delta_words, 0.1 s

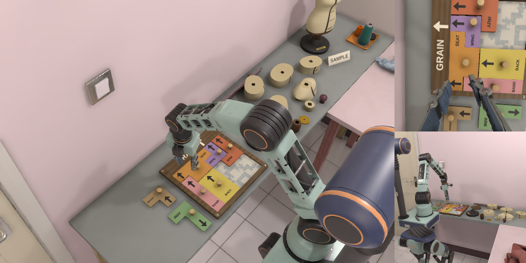R -32 1189 808, 5 99 11, 91 0 -41, 42. Base. Camera 1284, 0 78 62, 100 0 0

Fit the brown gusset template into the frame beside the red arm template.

R left 44 down 4 near 33 tipnear 4 ccw 10 tipleft 1 B500500500
